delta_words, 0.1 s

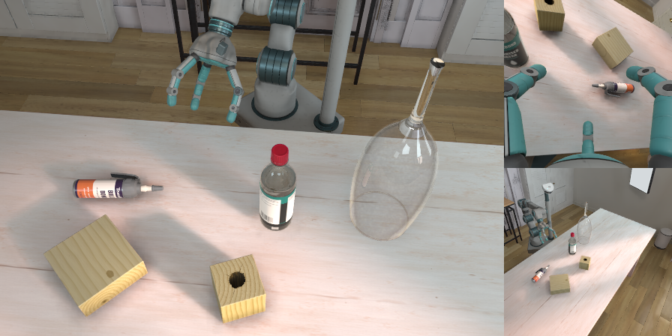R -136 803 839, -28 69 -67, -93 -2 38, 146, tips 0 -87 180, 70 40 180, -70 40 180. Camera 1063, 0 78 62, 100 1 0

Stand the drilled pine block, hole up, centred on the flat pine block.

R left 8 down 17 near 49 tipaway 1 ccw 2 tipright 3 open 1t500499499i506503499m494503499
